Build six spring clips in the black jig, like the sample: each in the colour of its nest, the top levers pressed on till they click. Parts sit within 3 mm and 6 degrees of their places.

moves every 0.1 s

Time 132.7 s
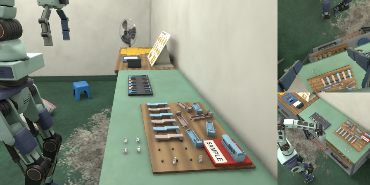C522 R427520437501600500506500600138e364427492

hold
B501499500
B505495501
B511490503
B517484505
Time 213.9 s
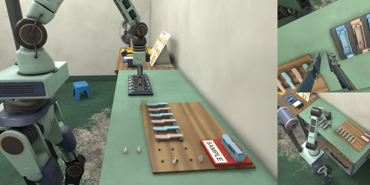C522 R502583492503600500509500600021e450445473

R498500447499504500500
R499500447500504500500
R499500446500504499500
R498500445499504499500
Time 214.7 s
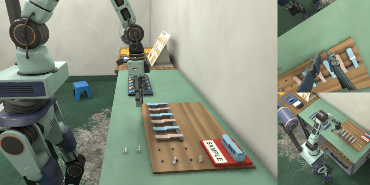C522 R500583445505600499521500598021e450439449

R498500447500504499500
R498500446500504499500
R498500447499504499500
R499500447499504499500
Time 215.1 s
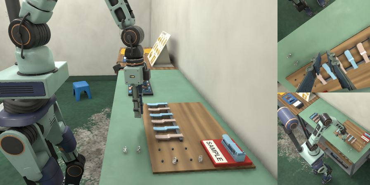C522 R500583421507600498526500596021e449440436

R499500447499504499500
R498501445500503499500
R498502447500502499500
R498506452499502500500
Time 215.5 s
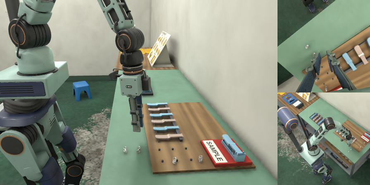C522 R499584398508600498531499595021e449442423

R499513461499502500500
R499517475
R500516489
R500511498
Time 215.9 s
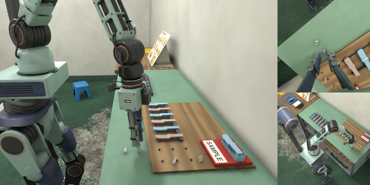C522 R499591388508600498532500595021e452447415

hold
hold
hold
R501504501
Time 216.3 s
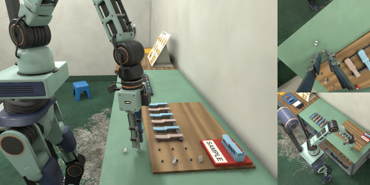C522 R499591389508600497532500595021e452448415

R500508501500500499500
R500510500
R500510500
R501507500
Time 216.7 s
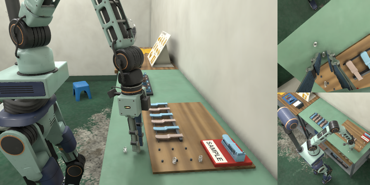C522 R499595389509600497532500595021e454450413

R500503500
hold
R499500500500500500487
R500500500
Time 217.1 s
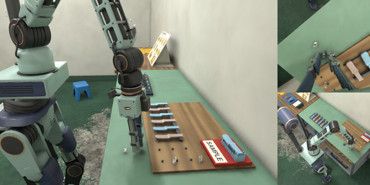C522 R499596389509600497532500595018e454451413

hold
hold
hold
hold
R500490500
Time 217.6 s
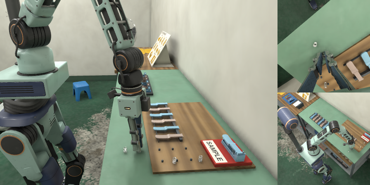C522 R499596389509600497532500595011e454451413

R500478503
R500470516
R500469531
R502477544
